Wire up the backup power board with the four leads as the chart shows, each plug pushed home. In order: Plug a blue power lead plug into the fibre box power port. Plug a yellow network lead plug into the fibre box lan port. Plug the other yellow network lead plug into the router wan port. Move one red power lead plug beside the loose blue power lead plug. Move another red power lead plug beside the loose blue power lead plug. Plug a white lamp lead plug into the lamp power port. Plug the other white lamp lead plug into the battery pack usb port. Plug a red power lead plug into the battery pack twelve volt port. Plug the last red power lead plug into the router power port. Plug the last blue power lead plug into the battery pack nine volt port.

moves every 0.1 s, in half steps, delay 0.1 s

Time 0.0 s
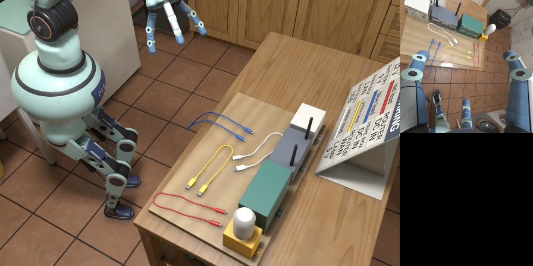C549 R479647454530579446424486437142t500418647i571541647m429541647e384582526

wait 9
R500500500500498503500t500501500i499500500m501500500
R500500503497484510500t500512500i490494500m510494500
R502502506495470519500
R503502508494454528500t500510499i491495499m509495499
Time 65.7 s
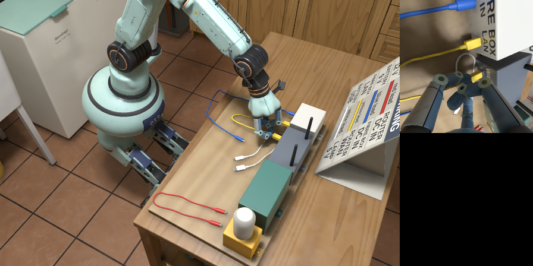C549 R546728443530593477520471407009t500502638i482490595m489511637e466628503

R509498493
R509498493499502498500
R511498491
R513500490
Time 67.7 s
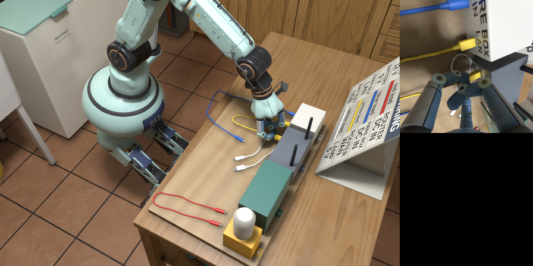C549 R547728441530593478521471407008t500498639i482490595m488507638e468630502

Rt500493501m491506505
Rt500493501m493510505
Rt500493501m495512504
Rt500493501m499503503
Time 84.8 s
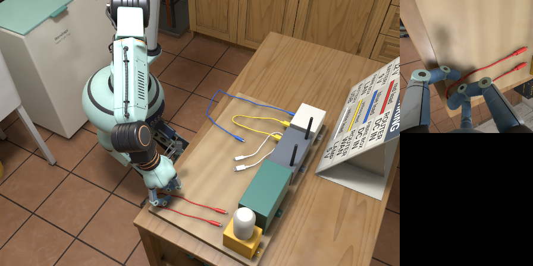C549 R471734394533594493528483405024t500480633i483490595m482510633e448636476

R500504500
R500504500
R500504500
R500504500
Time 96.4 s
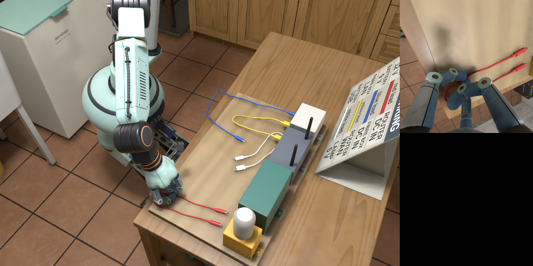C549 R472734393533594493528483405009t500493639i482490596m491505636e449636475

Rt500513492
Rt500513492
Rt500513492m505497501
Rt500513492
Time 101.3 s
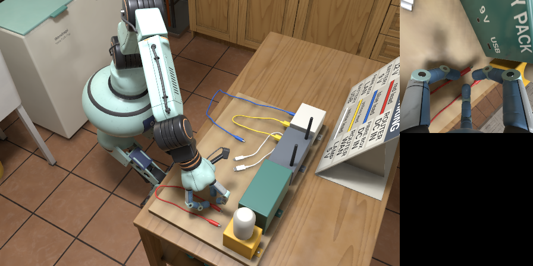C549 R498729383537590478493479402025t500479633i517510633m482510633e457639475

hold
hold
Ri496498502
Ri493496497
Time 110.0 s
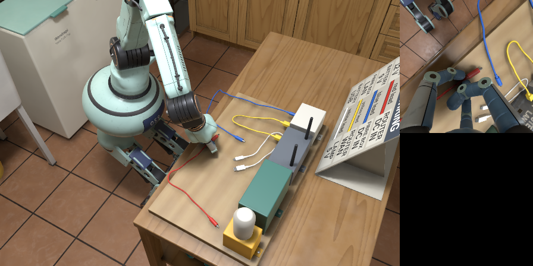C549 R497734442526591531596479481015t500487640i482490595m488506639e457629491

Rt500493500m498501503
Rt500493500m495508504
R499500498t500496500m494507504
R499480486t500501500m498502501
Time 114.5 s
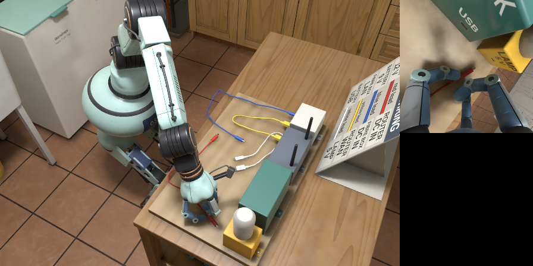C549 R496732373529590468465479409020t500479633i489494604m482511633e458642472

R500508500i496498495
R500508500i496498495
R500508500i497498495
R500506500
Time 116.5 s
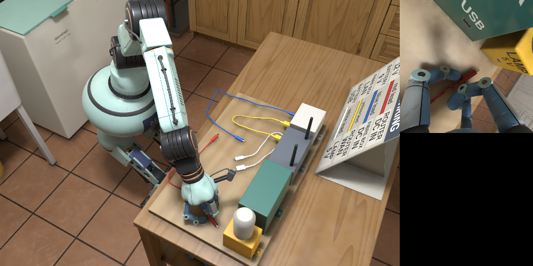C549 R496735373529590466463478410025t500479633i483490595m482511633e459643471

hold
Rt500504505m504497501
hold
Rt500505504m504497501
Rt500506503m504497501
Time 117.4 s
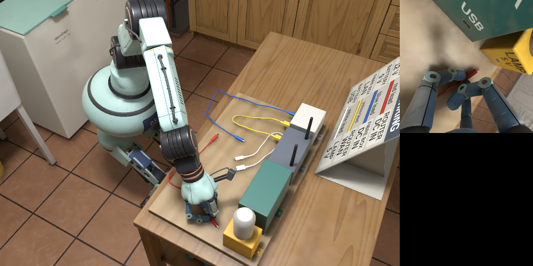C549 R496734373529590467463478410012t500491639i483490595m489506635e458642471

Rt500513492m506496497
Rt500513492
Rt500513492m506493496
Rt500513492
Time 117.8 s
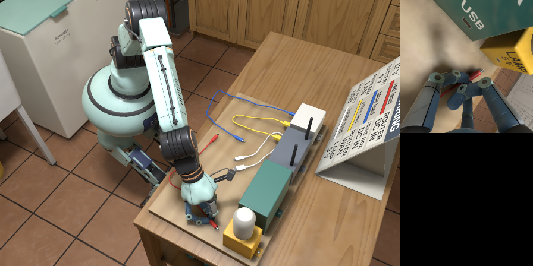C549 R496735373529590466463478410008t500498637i483490595m490510637e458642471

R501498502t500513492
R501484514t500513491
R501470530501496502500
R503468549502480506500
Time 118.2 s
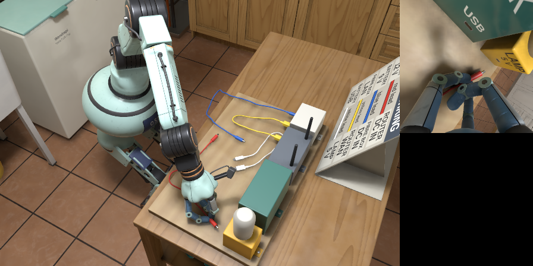C549 R496731377529590467464478409009t500501637i483490595m490513638e458640474

R506476559503462510500
R507484561506448513500
R507490561507442512500
R508492558506442511500
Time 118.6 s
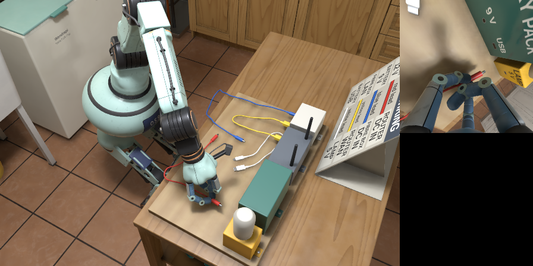C549 R498728388530593478494479402009t500501637i483490595m490513638e457636479

R509494559506440508500
R509498559505438506500
R509498559505438503500
R509500559506440501500
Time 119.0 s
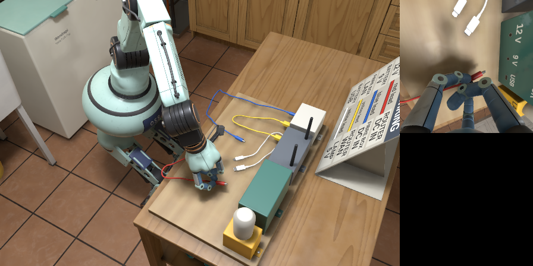C549 R500727403531595497544483412009t500501637i483490595m490513638e457634483

R510502558507440499500
R510504558506440498500
R510504558506440495500
R510506558507440492500
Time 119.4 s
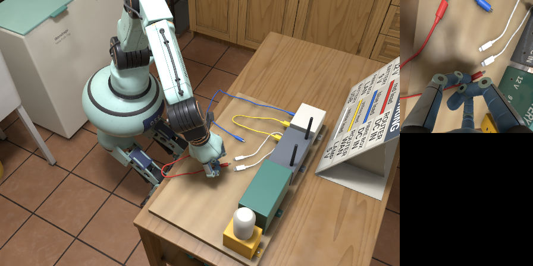C549 R502727415530595512575485435009t500501637i483490595m490513638e458634484

R512510557505444491500
R513516561505450491500
R513520561507460492500
R510526548503478495500
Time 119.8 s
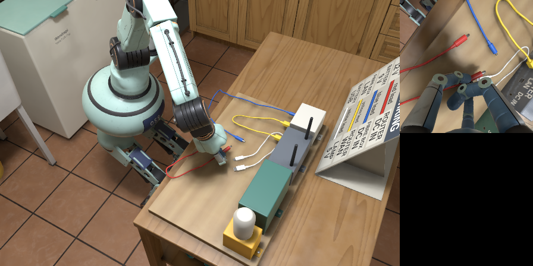C549 R504730429528592527593481468009t500501637i483490595m490513638e459634485

R508526529
R503516513
hold
hold
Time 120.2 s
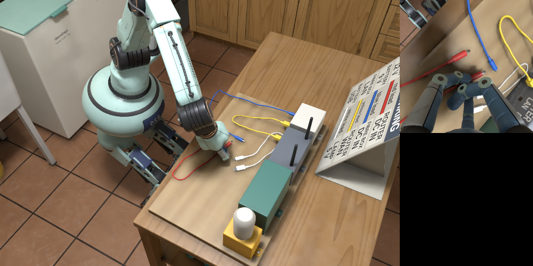C549 R506734434528591530594480474009t500501637i483490595m490513638e460633486

Rt500494503m496502499
Rt500493501m495502499
R500500500500498500500m488501505
Rt500493501m496497503
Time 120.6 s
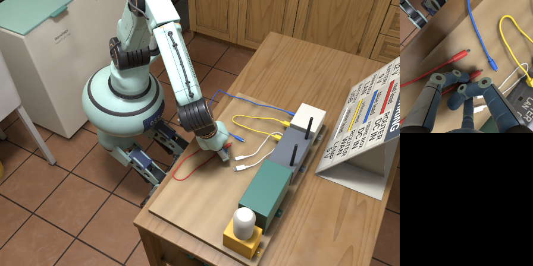C549 R506734434528591530594480474013t500496638i483490595m486514637e460633486

Rt500493501m503494501
Rt500493501m502493501
Rt500493501m502492501
Rt500493500m502492501
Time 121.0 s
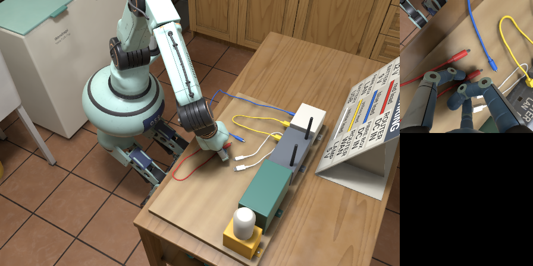C549 R506734434528591530595480474016t500487640i483490595m487508640e460633486

Rt500493500m502493501
Rt500493500m502496501
Rt500493500m499501503
Rt500493500m495506504
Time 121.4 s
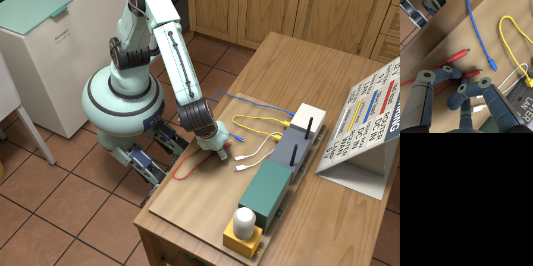C549 R506734434528591530595480474017t500481639i483490595m490504640e460633486

R498500501501502502500t500496500
R503486500502510506500t500501500m498502501
R506470498504520512500t500503500i501501500m499499499
R506468498509536521500t500499498i510506513m494502495
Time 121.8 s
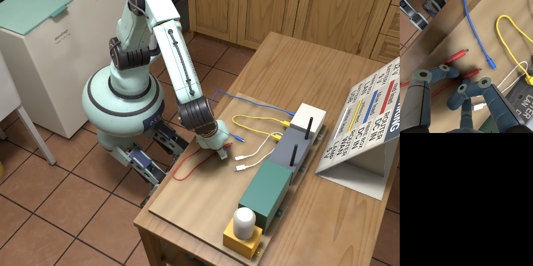C549 R506732434526592529594483469022t500477639i483490595m488507642e460633486

R506478498511552530500t500495497i522513526m490505494
R509482498510560535500t500500495i526515529m493505494
R510482497506564536500i520511520m497503496
R510484497505566535500t500504497i516509513m500501497
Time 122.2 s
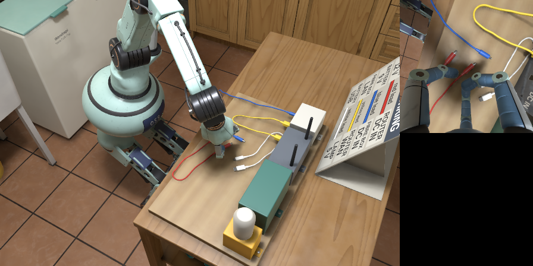C549 R507727434517595528576506435017t500476634i504502622m481510635e461633488

R511486494503566533500t500502499i510506508m501500499
R512486493499564531500i507504505m501500499
R513486494495564529500t500501500
R513488494492566529500i502501501
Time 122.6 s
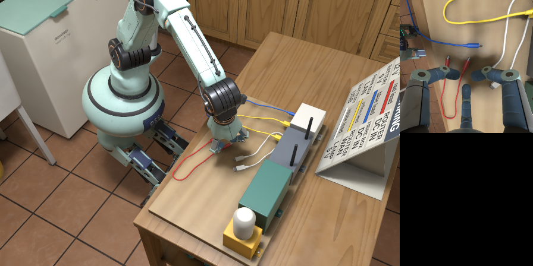C549 R509723432506597523533520408025t500479633i516509632m482511633e464633488

R513490494491568527500
R515490493490570526500
R515490493487568523500
R515494493485566522500
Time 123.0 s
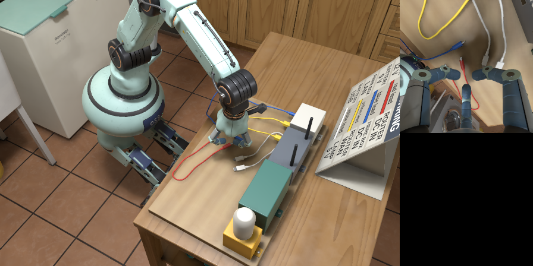C549 R513721430495599515473513405025t500480633i517510632m482511633e467635489

R518496493482568519500
R519498492480568516500
R517500492478568515500
R515504493477566513500
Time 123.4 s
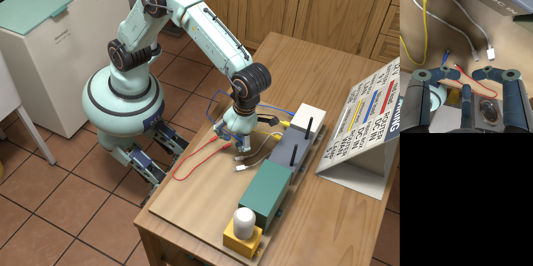C549 R516720429488599507434497425025t500480633i517510632m482511633e469636489

R515506493476568511500
R516508495475568507500
R513512494473566504500
R512514496471568502500
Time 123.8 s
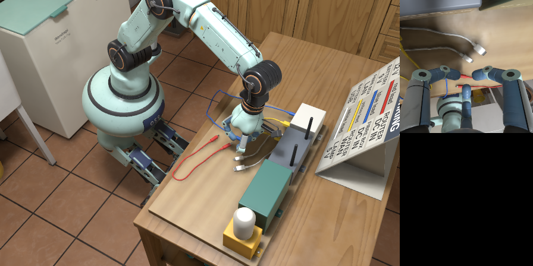C549 R519722427481598495405480476025t500480633i517510632m482511633e473637490

R510516497470566501500
R507516499470566498500
R504518499471560495500
R504524499479542496500
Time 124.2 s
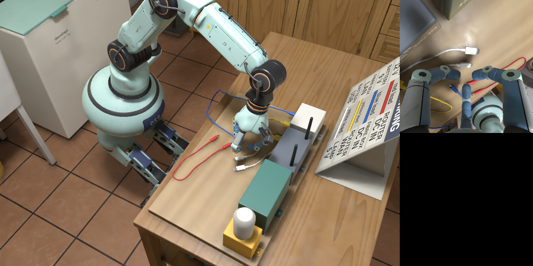C549 R521726426477596484406482527025t500480633i517510632m482511633e475638492

R504528499488522497500
R502520499
hold
R500500500500500500500
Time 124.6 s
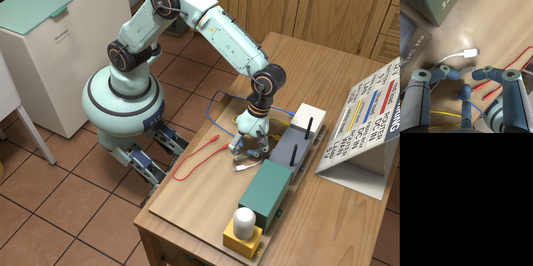C549 R521730426476595481409485537025t500480633i517510632m482511633e476638492

hold
Ri496498501
hold
Ri492495495
Ri492495494
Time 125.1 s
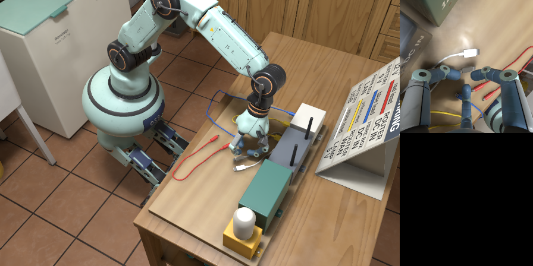C549 R521730426476595481409485538022t500480633i513508632m482511633e476638492

Ri492496494
Ri493496494
Ri493496493
Ri493496493
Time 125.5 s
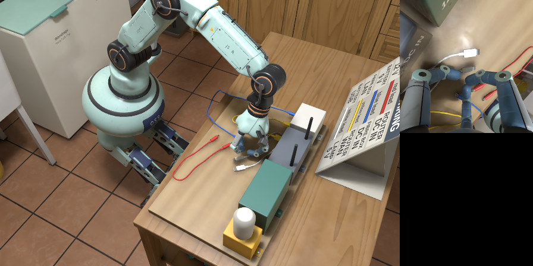C549 R521730426476595481409485538015t500480633i505503625m482511633e476638492

Ri494496493
Ri494497493
Ri494497492
Ri495497492
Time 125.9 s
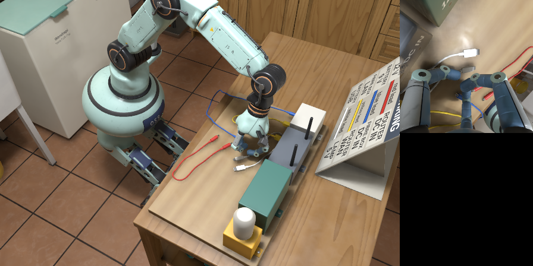C549 R521730426476595481409485538014t500480633i497498616m482511633e476638492

Ri495497492
Ri496497493
R500502497i496497494
R502506496i496498495
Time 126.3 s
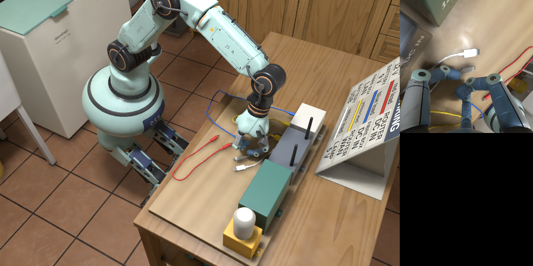C549 R521730426476595481409485538018t500480633i491495607m482511633e476638492

R503510495499498498500i496498495
R502510493i496498495
R501510494500498500500i496498495
R502510493i496498495
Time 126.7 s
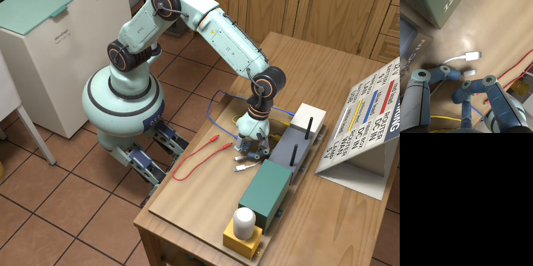C549 R522732424477595481408485537022t500480633i487492601m482511633e476639491

R502510496i496498495
R502508499
R500508500
R500508500
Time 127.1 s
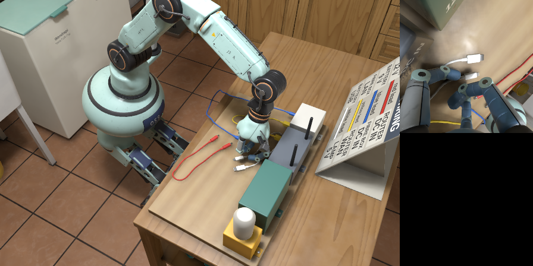C549 R522734424477595481408485536025t500480633i483490596m482511633e477640490

R500506500
R500504500
R500504500
R498504501
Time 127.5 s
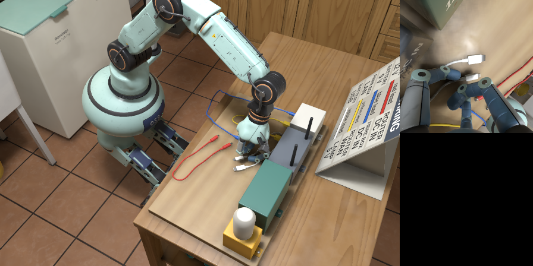C549 R522735424477595481408485536025t500480633i482490596m482511633e478640490

R498504501
R500502500
R500504500
R500504500
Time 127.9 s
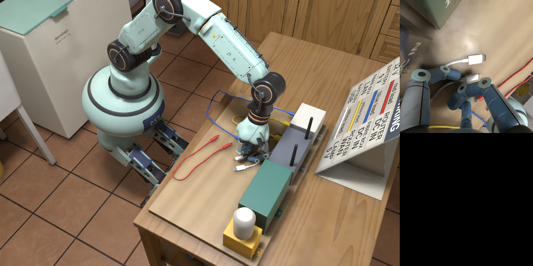C549 R522736424477595481408485536025t500480633i482490596m482511633e478641490

R500504500
R500500500
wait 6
R500498500
hold
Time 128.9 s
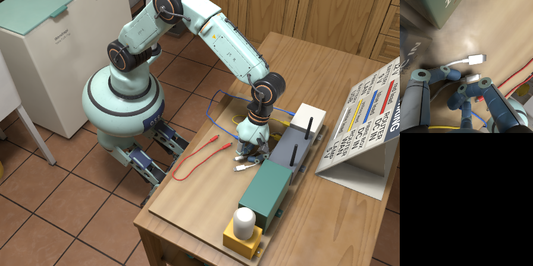C549 R522736424477595481408485536025t500480633i482490596m482511632e478641490

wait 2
Rt500505505m504497502
hold
Rt500505504m504497502
Rt500506503m504497501
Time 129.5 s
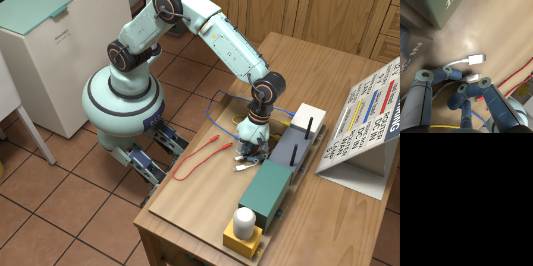C549 R522735424477595481408485536019t500484636i482490596m485509634e478640490

Rt500506502m505497500
Rt500507501m506497499
Rt500510498m506497499
Rt500512495m506497499
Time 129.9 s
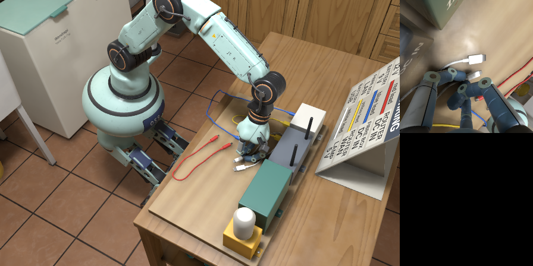C549 R522735424477595481408485536011t500491638i482490596m489506635e478640490

Rt500513492m506496497
Rt500513492
Rt500513492
Rm506493496
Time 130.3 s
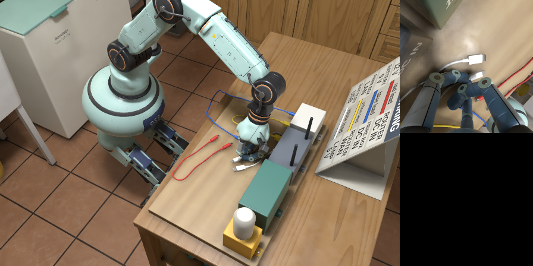C549 R522735424477595481408485536008t500498637i482490596m491509636e478641490

Rt500513491
R492492499
R475474497
R455458495502494499500
